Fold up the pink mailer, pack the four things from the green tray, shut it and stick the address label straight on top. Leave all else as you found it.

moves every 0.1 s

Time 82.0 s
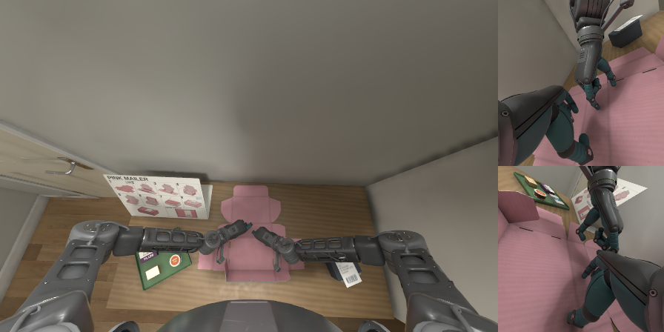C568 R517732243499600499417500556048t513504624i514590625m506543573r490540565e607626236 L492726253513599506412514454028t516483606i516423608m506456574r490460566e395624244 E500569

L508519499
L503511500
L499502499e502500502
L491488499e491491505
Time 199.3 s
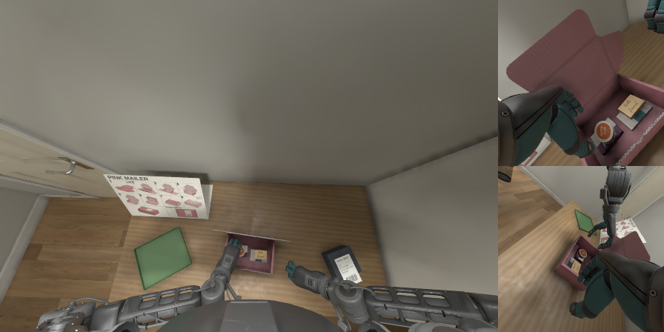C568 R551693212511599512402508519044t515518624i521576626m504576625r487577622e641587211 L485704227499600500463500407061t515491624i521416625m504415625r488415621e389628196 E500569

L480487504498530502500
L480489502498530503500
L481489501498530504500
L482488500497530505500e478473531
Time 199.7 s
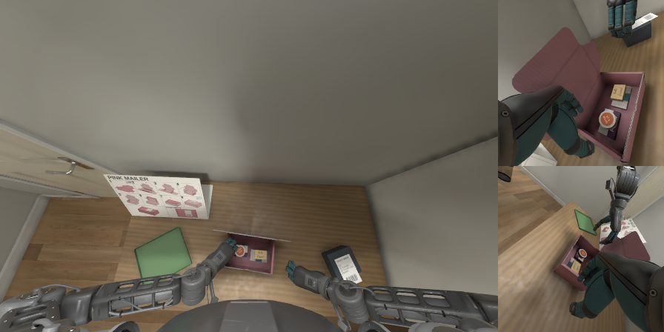C568 R551693212511599512402508519044t515518624i521576626m504576625r487577622e641587211 L476698228494600499426495433061t515491624i521415625m504415625r488415621e376618206 E500569

L482488500497531506500
L482488501497531506500
L482488499496531505500
L482488500496530505500
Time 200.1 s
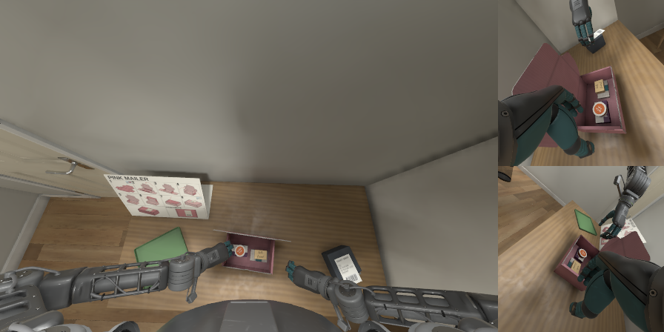C568 R551693212511599512402508519044t515518624i521576626m504576625r487577622e641587211 L468693228486599499406486470061t515491624i521415625m504415625r488415621e369607217 E500569

L482488501497530505500
L485488502498530504500
R499499502500499500500 L488488505499531502500
R495493510502488501500 L493488509501530499500
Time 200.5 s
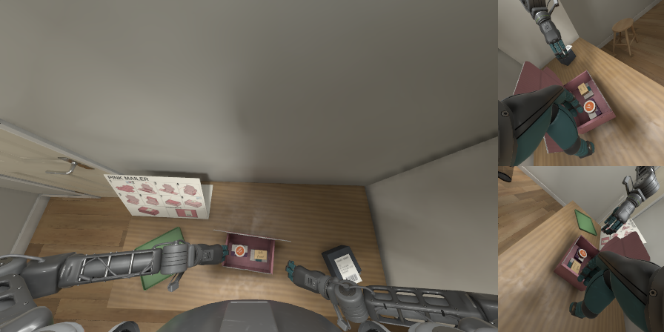C568 R551693212511599512402508519044t515518624i521576626m504576625r487577622e641587211 L463689230482598504402482505061t515491624i521415625m504415625r488415621e367599225 E500569

R490487519504477502500 L498488512502530496500
R487483526505471503500 L502488515503529493500e500487520
R486483526505470503500 L504489518504529492500
R486484525505470503500 L504489519504528492500
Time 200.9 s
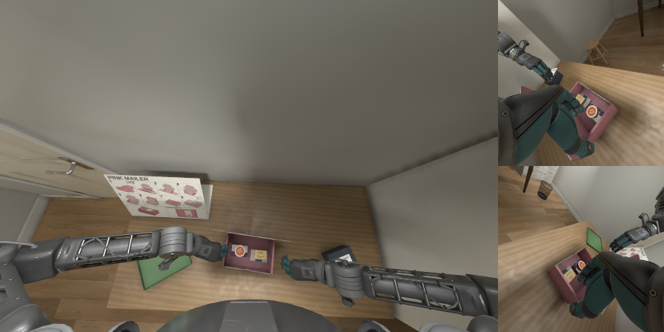C568 R546687221502598520401505484044t515518624i521576626m504576625r487577622e641584216 L464684236494599514410488543061t515491624i521415625m504415625r488415621e366594233 E500569

R487484524505470503500e495494534 L505489517504527492500
R487485524505471503500e494493537 L505491517504527491500
R488486526505471503500e491494537 L504493517504528491500
R489492523504473502500e490500531 L503499515504529491500
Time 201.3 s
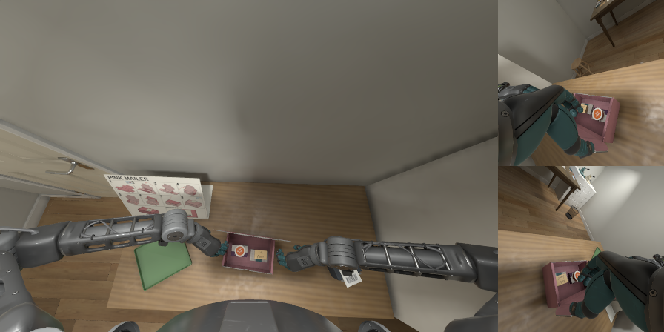C568 R541681231489596525415504447044t515518624i521576626m504576625r487577622e639582229 L466680244511598519431494573061t515491624i521415625m504415625r488415621e368592239 E500569

R490499520504476502500e490505526 L502504512505529491500
R493503512502484502500e492507516 L501506506503522493500
R497502506501493501500e496504507
hold
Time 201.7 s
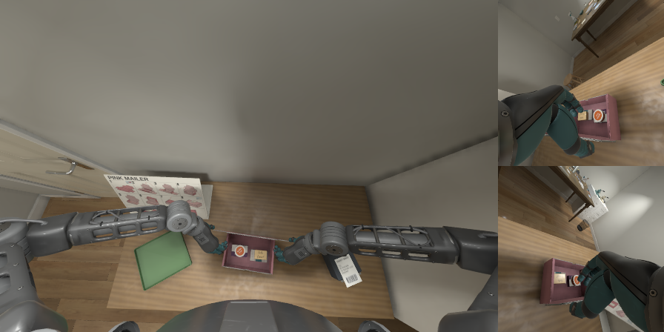C568 R538681236481595525430504429044t515518624i521576626m504576625r487577622e636583237 L467682247526595518455496589061t515491624i521415625m504415625r488415621e370592244 E500569

R500500500 L501500500
hold
R499503501 L501503501t500494500i500505500m500505500r500505500
R497512501e496510503 L503513502501500500500
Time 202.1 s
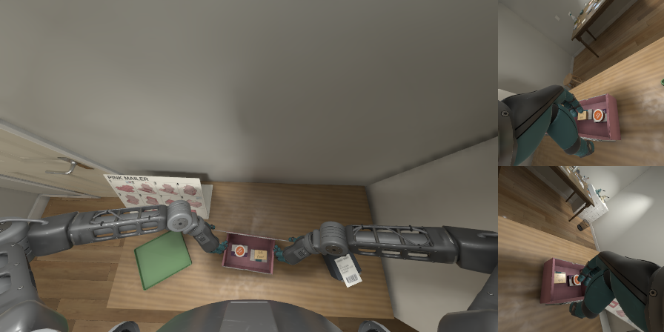C568 R538682237481595525430504429044t515518624i521576626m504576625r487577622e636583237 L468682247525595518455495589056t515488624i521418625m504418626r488418621e371593244 E500569

R496521503501500500500e493516505 L506521503i500505500m500505500r500505500
R495526503e490519508 L508526504t500496500i500505500m500505500r500504500
R495523503 L507523504t500496500i500502500m500502500
R497514502 L503514502t500501500i500501500m500502500r500501500
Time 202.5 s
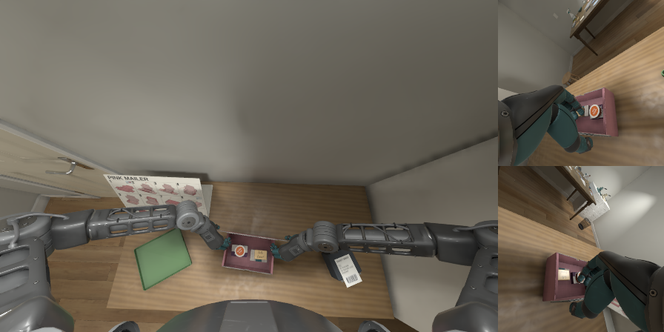C568 R535691238481595526430505429044t515518624i521576626m504576625r487577622e632590240 L470692249525595518455495589045t515483624i521423626m504422626r488423621e375598247 E500569

R499505500 L501504500t500497500i500503500m500502500r500501500
Lt499500500i500501500m500501500
Lt500495500i500503500m500502500
Rt500503500i500497500m500498500r500498500 L500500500t500498500i500503500m500503500r500502500
R501500498500502499500t500505500i500495500m500495500r500495500 L499500498501498500500t500496500i500505500m500505500r500505500
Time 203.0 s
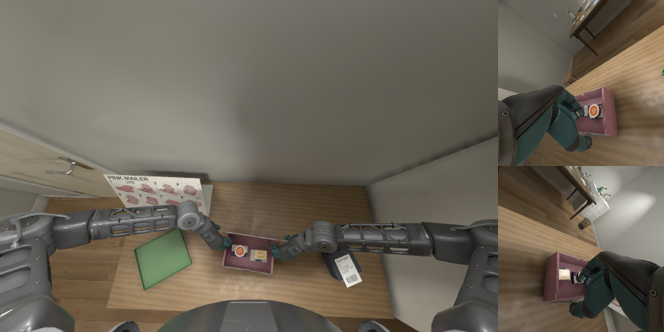C568 R535691238481595526430505429043t515518624i521576626m504576625r487576622e632591240 L470692249525595518455495589040t515481624i521426626m504425625r488423621e375598247 E500569

R502500496501504499500i500495500m500495500r500495500 L497500495501496500500t500496500i500505500m500505500
R502500494501505500500t500504500i500495500m500495500r500495500 L496500493501495500500t500496500i500506500m500505500r500505500
R502500494501505500500t500504500i500494500m500495500r500495500 L496501494501495500500t500496500i500506500m500505500r500505500
R501500494501506499500i500494500m500495500r500495500 L498501495501494500500t500501500i500506500m500505500r500505500
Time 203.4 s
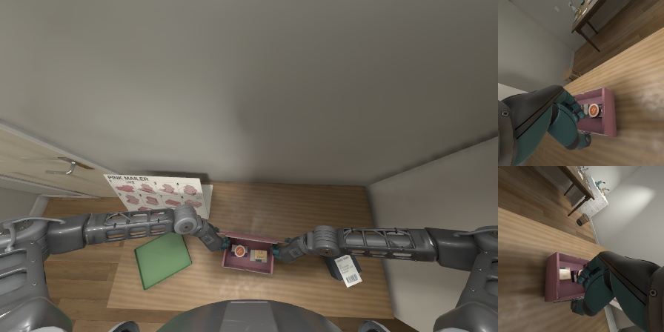C568 R536691236483595528426506433031t515523624i521569626m504570625r487570622e633591237 L469692247524595522450493586030t515477624i521433626m504431626r488430621e373598244 E500569

R499500493501507498500t500499500i500494500m500495500r500495500 L499501493502493501500i500506500m500506500r500505500
R498500493502510498500i500494500m500495500r500495500 L500501492503490502500i500506500m500506500r500505500
R497501493503512497500i500494500m500495500r500501500 L501500492504487503500t501501500i500506500m500506500r500505500
R495501491503515496500i500494500m500495500r500501500 L503500491504484503500i500506500m500506500r500505500
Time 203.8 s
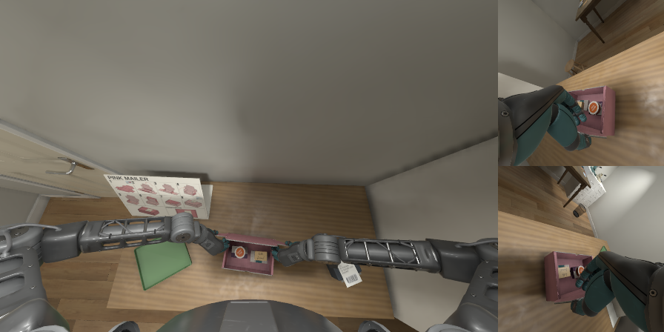C568 R536692234490594532418510443026t514522624i521561626m504563625r487565622e634594230 L469692244519594528439489579025t514479624i521440626m504439626r488436622e371598241 E500569

R493501492503518495500i500494500m500495500 L504501492505482503500i500506500m500506500r499500500
R491501493503521494500i500494500m500495500 L506501492506479504500i500506500m500506500r500499500
R490501495504524494500i500494500m500495500 L508501493506476505500i500506500m500506500
R488500496504526493500i500494500m500495500 L510500494505474506500t501494499i500503499m500501499
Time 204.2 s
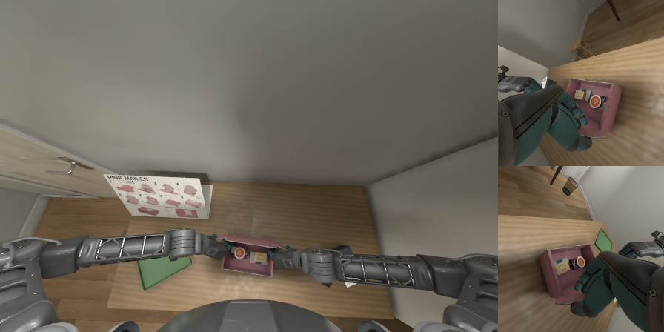C568 R533692231507593536407519468021t514519624i521554626m504557626r488567622e633603222 L470693241505593537421481558021t514482625i521447626m504446626r488436621e371603233 E500569

R487499497503528493500m500495500 L511499495505472507500t502477495i499510495m501504497r500502499
R486499499502528494500t501506500m500499500 L512499496504472505500t504463489i498517491m501507496r500504499
R487499500501527496500t502522495i499490495m500496497r500498499 L512499497503472503500t505459484i498518489m501509495r500505498
R488500501501525498500t504536488i498483491m500493495r500496499e482524492 L512499499502474501500t503469486i498512492m500510494r500504499
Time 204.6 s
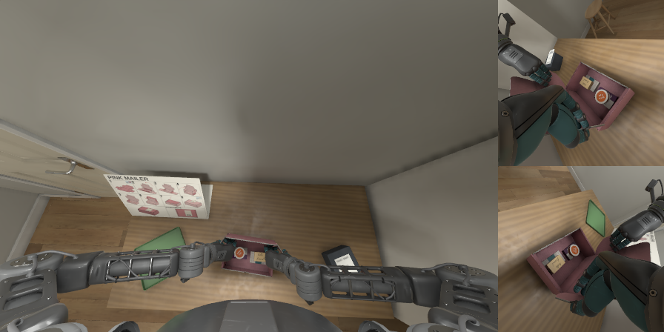C568 R530692230526591533404527501017t515520625i521550625m504553625r488566622e626615216 L473693239486591539408473529001t516468623i522456622m505448624r488439621e375613225 E500569

R489499502500523500500t504540483i498480489m501491494r500495498 L511499500501476500500t503468486i497516492m500513494
R491499502500520500500t503532486i498486492m501490495r500496499 L509499500501480500500i497518491r500502500
R493500502500516500500t504532486i498482491m501488495r500497499 L506499500500484500500t503468485i497520489m501512495
R496500501500510500500i498480489m500488495r500498500 L504500500500489501500t504467484i497521488r500501500
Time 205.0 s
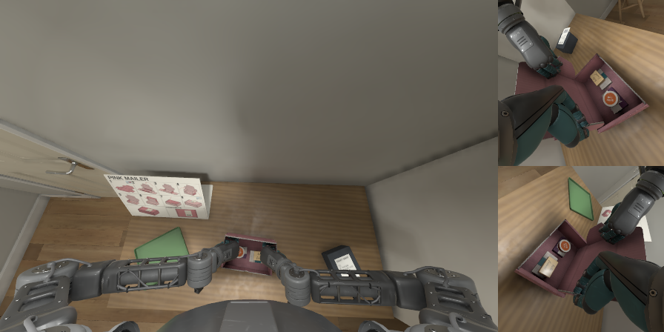C568 R527692231535591524408527529000t515533623i520544623m505551624r488561620e620622214 L477693239475591534404473500000t516467623i521455623m507452623r488442620e379620220 E500569

Rt505533485i497479488m500487495
Rt506534484m501487494
R501501500500501499500
hold
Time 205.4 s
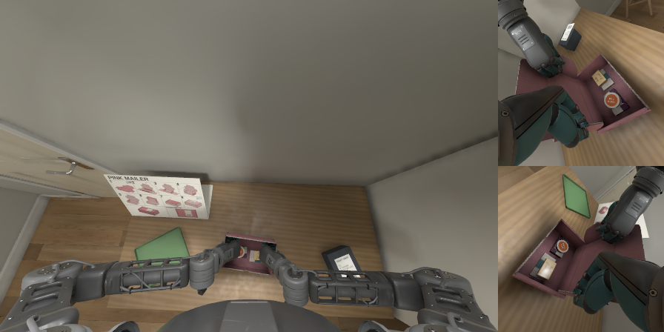C568 R526692231535591522410526535000t514532623i521543623m503550625r488559620e620622213 L478693238473591532404473494000t514468623i521456623m502451624r488444619e380621219 E500569

R502501500
hold
R501501500501502498500 L498501500501498501500
R499503499504506498500 L498503499504493500500
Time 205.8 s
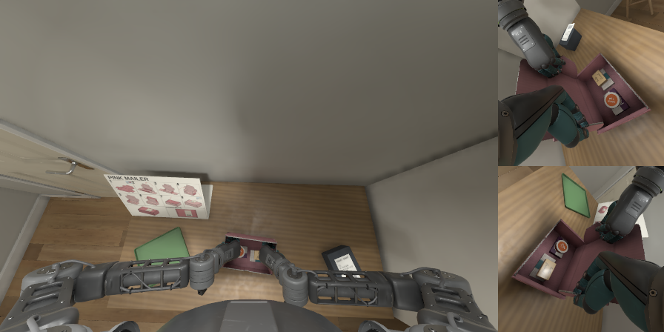C568 R525692231536591522411526536000t514532623i521543623m502550625r488558619e619623213 L478693238473591533404474493000t514468623i521456623m502451624r488444619e380621219 E500569

R496506496507510498500 L498506497507489499500m503512493
R496509489513511498500t508535484m503487492r500501501 L498509491513488498500
R496513483519509497500 L497512485519490498500
R497518477524505496500 L495517478525494498500
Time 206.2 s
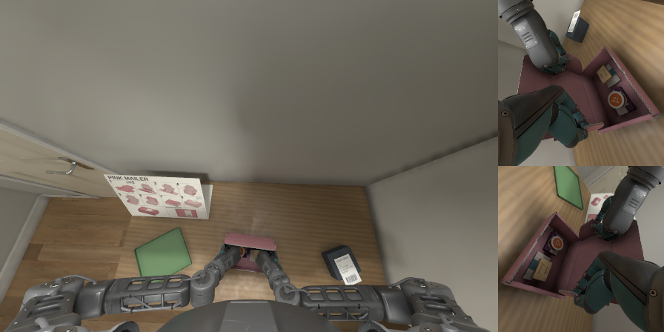C568 R523695227540584536416519550000t512532623i520543623m504549625r489557620e614628206 L478695234472584547404481478000t513468623i521456623m504451624r490444619e381623210 E500569

R498522475527502495500e476518477 L494521477528497497500e508507470
R498526475528500494500e471520480 L493525477529499497500e512511475
R498529478529498493500e468520483 L493527480530501498500e517515481
R500530480529493492500t510535484e468518486 L493529480530505499500t508466484r498498501e521516488
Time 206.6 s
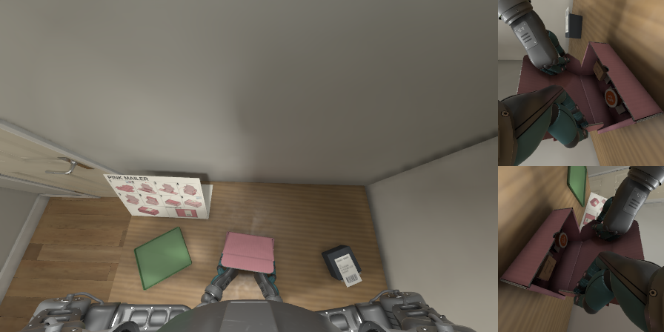C568 R522702219544560567415504552000t513532623i521543623m505549624r489557620e604634198 L476703226478559578403495477000t513467623i521456623m504452624r489444619e385626200 E500569

R502531482529489490500e469515491 L493529483530510500500
R504531486527485488500 L493528486529514503500
R504527489523486487500 L494525489525514505500
R504517494513491491500t508534484i497479487m500491494r500498499 L497515493515509503500t507466484i497521488r499501500
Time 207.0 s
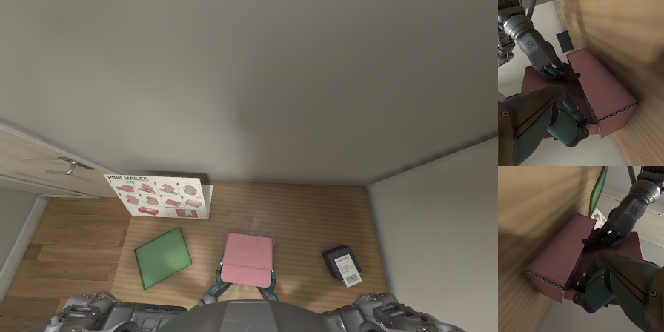C568 R522711215536529589407501537000t515533623i521544624m505547624r488559620e593640195 L474711221492529595400498493000t515467623i521456624m504453624r488443620e393632199 E500569

hold
Rt507532484i497477486 Lt505468484i497523486m501509494r500502499
L499500501500499501500r501502500
hold
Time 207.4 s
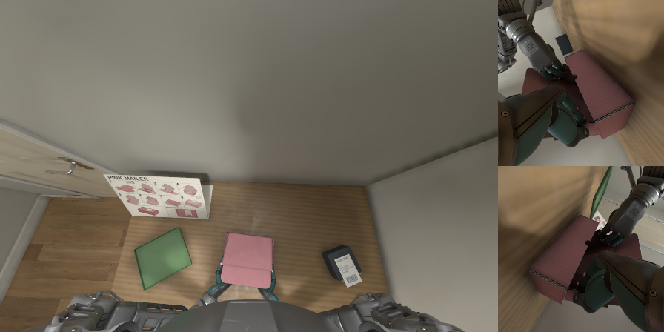C568 R522712215534524591406502534000t516533623i521545624m507547623r488557619e591640195 L474713221495524597400497495000t516467623i521455624m505453624r488445620e395633199 E500569

Lt505469487i498520488m500508495
L498500500t502486496i499510496m500504498
L498500499t500501500i500499500m499500500r499499500
Lt500503500i501498501m498498500r499496500
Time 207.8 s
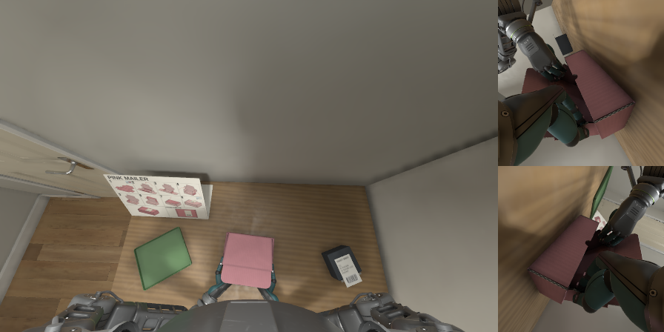C568 R523712215534524591406502534000t516533623i521545624m507547623r488557619e591640195 L474713221495524597400497495000t515467623i519454624m505452624r488445620e395633199 E500569

Lt500505500i501497501m500496500r499494500
L499500499t500512500i501482500m500480502r500487501
Lt500522501i501467499m499470500r500475501
L499498492t500527501i500459498m499470500r500469501
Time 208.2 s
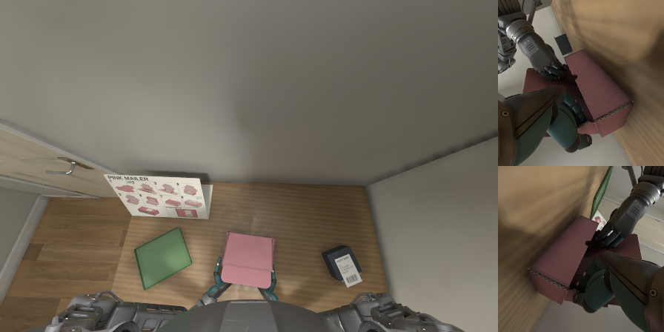C568 R523712215534524591406503535000t516533623i521545624m507547623r488557619e591640195 L474713220494524597400497495040t516484624i521429625m504428625r487425621e395633199 E500569

Rt508533484i497476485 L498496482t500517500i500473499m499483499r500480500
R502501499 L497493471t500506500i500490500m500489500r500492500
L496492468
L485493478492496500500
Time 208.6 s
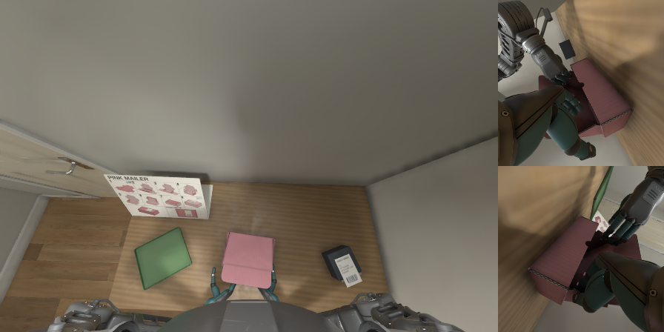C568 R523712214534524591406503535000t516533623i521545624m507546623r488557619e591640195 L472710209494524597400497495068t515495624i521412625m504413625r487411622e394632195 E500569

L470495494481492499500
L460494507474489498500
L460493512472488497500
L469489517471488497500
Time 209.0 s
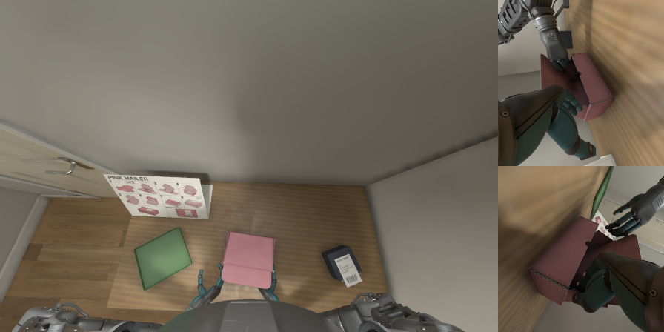C568 R523712214534524591406503535000t516533623i521545624m507546623r488557619e591640195 L459709210483553583402495483068t515495624i521412625m504412625r487411622e381621196 E500569

L477485523471488497500
L488479530472488497500
L496475535472488497500e478469523
L502473537472488497500
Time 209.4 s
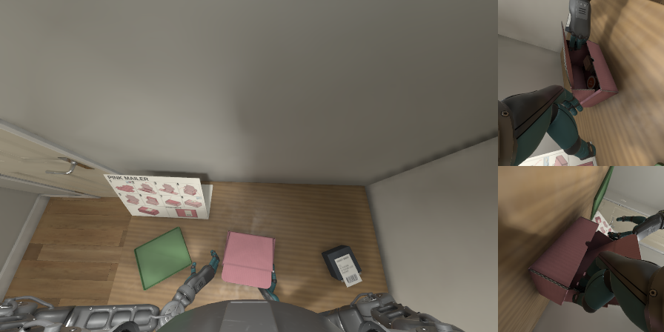C568 R523712214534524591406503535000t516533623i521545624m507546623r488557619e591640195 L452701222473583548406488468068t515495624i521412625m504412625r487411622e369607204 E500569

L503474536473489497500
L505477533474490497500
L507480531475490498500
L512484529474489498500
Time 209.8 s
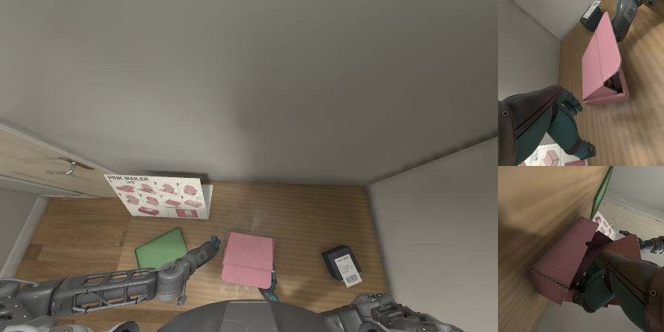C568 R523712214534524591406503535000t516533623i521544624m507546623r488557619e591640195 L454693234471594517410479461068t515495624i521412625m504412625r487411622e365601213 E500569

L519490526472489498500
L526497525471488497500
L533505522471488497500e525527540
L538510519471488497500
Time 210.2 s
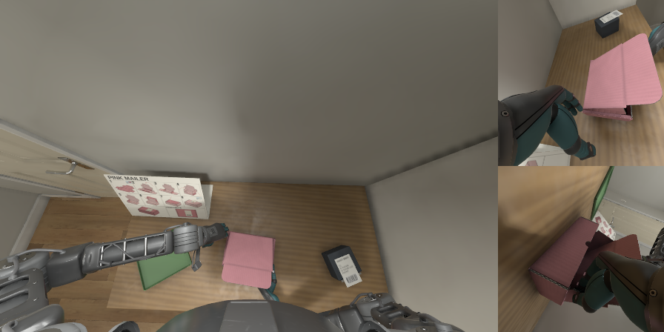C568 R523712214534524591406503535000t516533623i521544624m507546623r488557619e591640195 L464692243474594476416466457068t515495624i521412625m504412625r487411622e372608227 E500569

L541512518470488497500
L541513516471488497500
L540516515475489498500
L539521511479491498500
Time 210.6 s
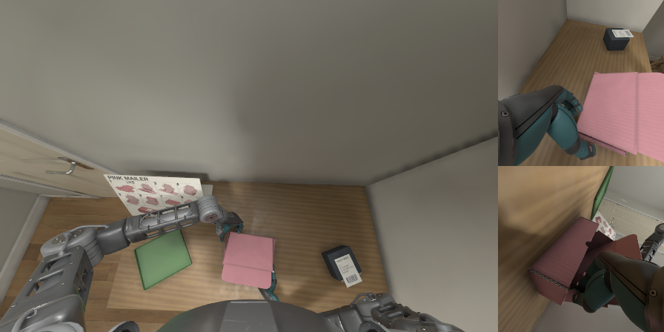C568 R523712214534524591406503535000t516533623i521545624m507546623r488557619e591640195 L481696248484578439422453460068t515495624i521412625m504412625r487411622e387620240 E500569

L538527506485494498500
L534531502491496499500
L521529497496498499500
L507526496
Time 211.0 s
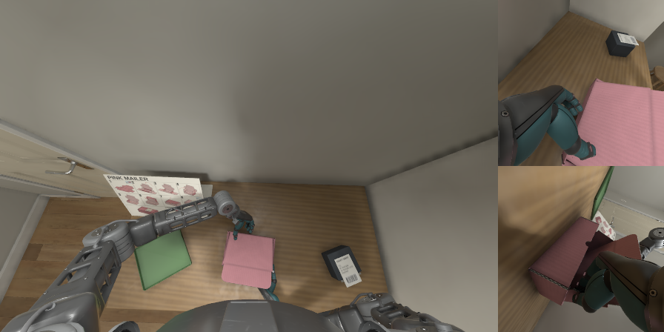C568 R523712214534524591406503535000t517533623i521545624m507546623r488557619e591640195 L494707249489567427423448463068t515495625i521412625m504412625r487411622e402629243 E500569

Rt509533484i496475485m498492496 L498524494500499500500
L499522495
Rt509533483m499494497 L500514497
Ri496477485m501501501
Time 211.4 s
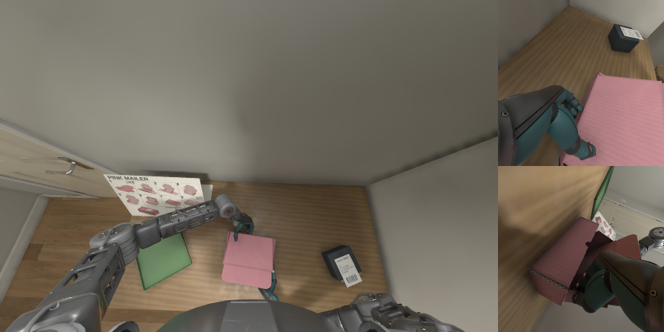C568 R523712214534524591406503535000t517532623i521544623m504546623r488557619e591640195 L494715247490567427424448463068t515495625i521412625m504412625r487411622e405631241 E500569

hold
Rt508534483m500498499
Rt507532485i496477486m500496498
Rt504516495i498488494m500498499 L500500499502501500500
Rt500499500i500501500m500501500 L502500499505501499500
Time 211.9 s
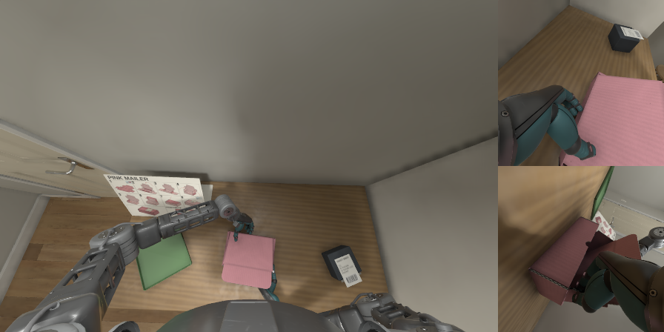C568 R523712214534524591406503535000t517533623i521545624m505547624r488557619e591640195 L494715247490568427423448462068t515495625i521412625m504412625r487411622e405631241 E500569

Rt500498500i500502501m500503500r500503500 L503500498507501499500
Rt501496499i500504500m500505500r500505500 L504499498507501499500
Rt500490500i501517501m500516501r500511501 L504499499505502499500
Rt499488500i501523500m500517501r500512502 Lt500499500
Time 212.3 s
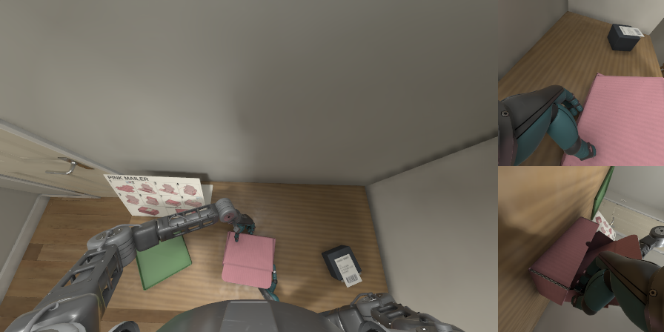C568 R523712214534524591406503535005t517529623i521548624m505551624r488560619e591640195 L495715247490574433422452459068t515495624i521412625m504412625r487411622e403631240 E500569

Rt498494501i500519501m500514501r499507502 L501501500501500500500
Rt499502501i499508501r499501501
R499498492t499505501 Lt499498500
R497495481i500499500r500499500 L500500499
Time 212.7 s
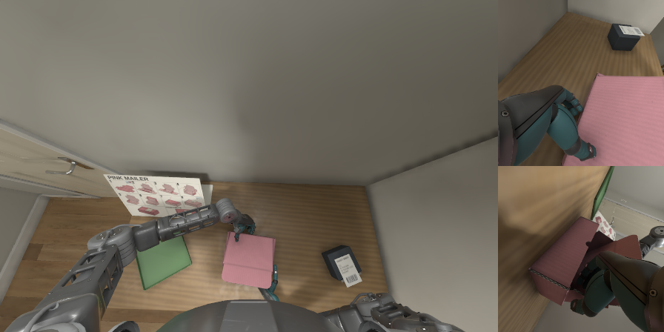C568 R523712214534524591406503535030t515523624i521568626m505567625r487568621e591640195 L495716247489575434422453459069t515496624i521412625m504412625r487411622e404631240 E500569

R495493470t500502500m499500500 Lt499497500
R495492467
R504493473493499502500 L499501499502500500500
R519494485482497505500 L500501498505500499500
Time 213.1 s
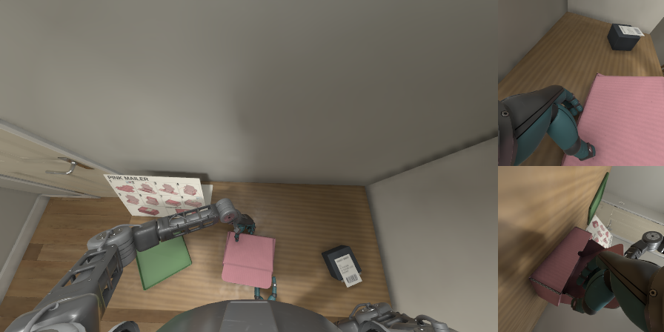C568 R522709202534527590406503534027t515525624i521568625m504567625r487568621e590639189 L495715247489575435422453459067t515495624i521412625m504412625r487411622e403631240 E500569

R532495495474496507500 L500501498505500499500t500498500
R535495498471496508500e560470526
R532494497470495509500e555466528 L499502497504500499500t500496500
R530492498471495509500e551461528 L499503496510500498500
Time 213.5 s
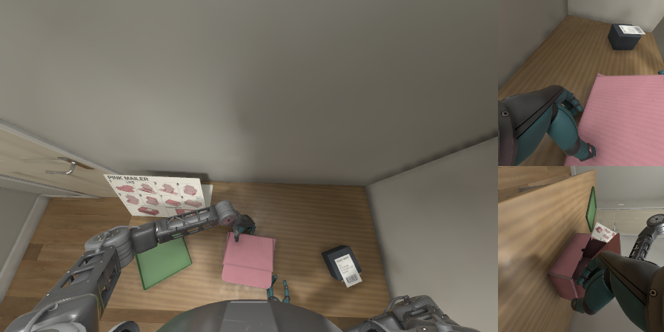C568 R534709200524562574404505527027t515525624i521568625m504567625r487568621e613628198 L495715247490579439422456456069t515496624i521412625m504412625r487411622e402631239 E500569

R525488496471495509500 L499504494515500497500
R517483494471496508500 L498505492519500497500t499494500
R510477493470496508500 L498505492521499496500t499494501
R504472492470496509500 L498506492522499496500t498493501
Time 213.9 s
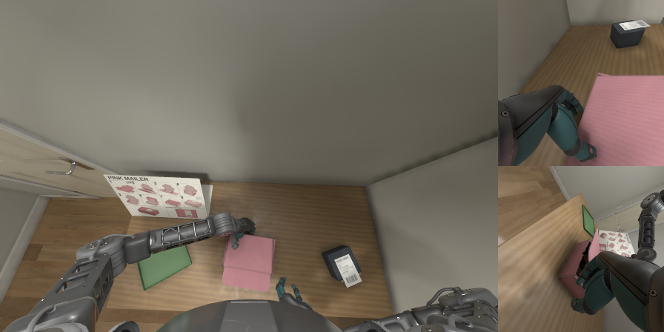C568 R541704196511589544402503519027t515525624i521568625m504567625r487568621e629611206 L495716246492591459420470448070t516497624i521412625m504412625r487411622e397631232 E500569

R488478496474496508500 L498505494517500496500t499493501
R467492501480498505500e495508517 Lt499493500
R449504505485499504500e478533521 L498503500503500499500
R446509505486500503500e470540523
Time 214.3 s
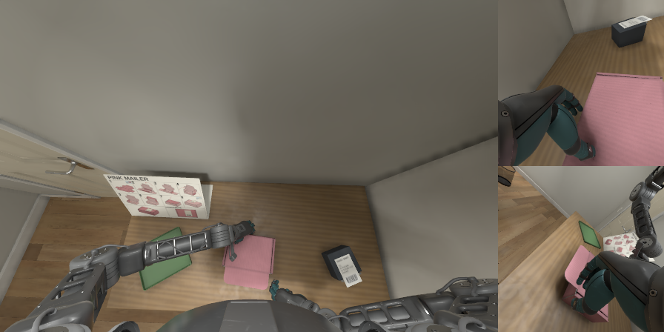C568 R530699195502599516401500516027t515525624i521568625m504567625r487568621e630610212 L495717245495596472419480444068t515495624i521412625m504412625r487411622e395631227 E500569

R449510501486500502500e466538522
R450511498486500502500e463537521 L500502499501500499500t500493500
R451512493485500502500e461534519
R452514488485500502500e459531516
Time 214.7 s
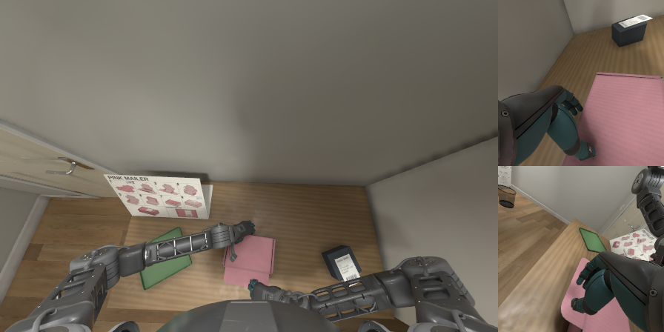C568 R510704194499600496401500516027t515525624i521568625m504567625r487568621e615625221 L495717245495596473419480444068t515495624i521412625m504412625r487411622e395632226 E500569

R464511489489500502500e468522510 Lt500493501
R482506494494500501500
R498502499
L500503500
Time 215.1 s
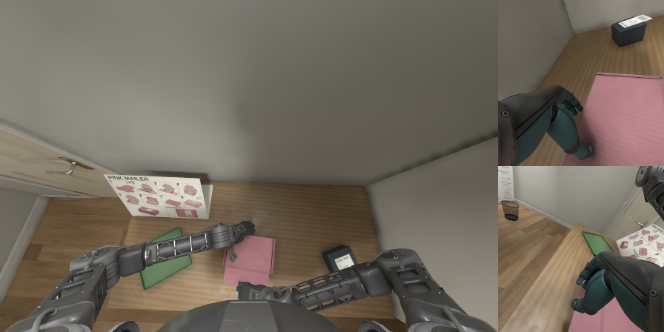C568 R500707190498599486401500516027t515525624i521568625m504567625r487568621e607631224 L495717245495596473419480444068t514495625i521412625m504412625r487411622e395632226 E500569

hold
R501502500501500500500 L500503500499500499500t501493500
R502513500502500500500 L501502501493500500500
R502523500504500499500 L501501501487500501500t501493500e506497521
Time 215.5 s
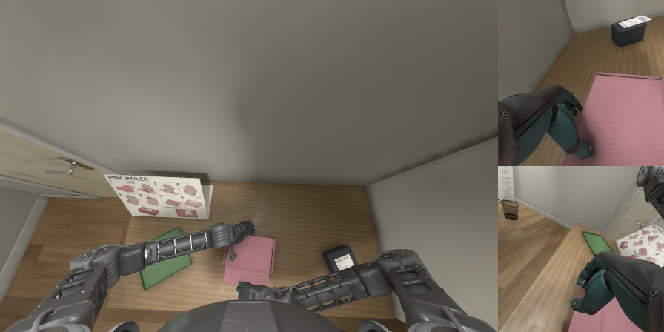C568 R501709191498599487401500516027t515525624i521568625m504567625r487568621e607631223 L495717245494595469419478445066t514494625i521412625m504412625r487411622e396631228 E500569

R502526500506500499500 L502499503486500502500
R500523500507500499500 L501498503487500502500
R501523500507500499500 L501499502489500501500t500504499
R501524502508500499500m500501501 L500499502492500501500t500506499
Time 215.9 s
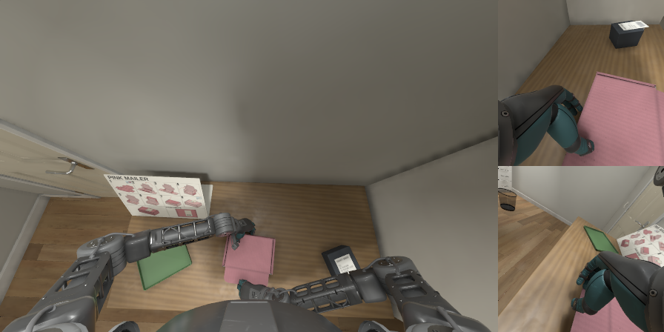C568 R500718191499600496401499515027t515525624i521568625m504567625r488568621e604634218 L495717245492588453420466450062t515489625i521412625m504412625r487411622e398630235 E500569

R502526503509501498500 L500499502495500501500t500506500
R502526503510501497500e489508487 L501499501498500500500
R503525502510501497500r499502502e489508489
R502522503509500498500r499503502e490506490
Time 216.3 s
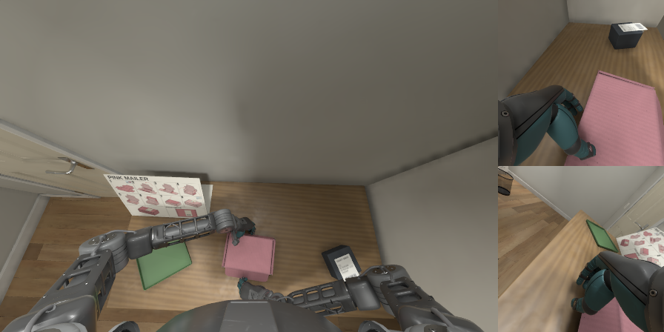C568 R501727191501600509401500516028t515526624i521568625m504568626r488566621e600637213 L495716245492586449421463452068t515495625i521411625m504412625r487411622e399630237 E500569

R502514502 L500500500
R501507503r499504502
hold
hold
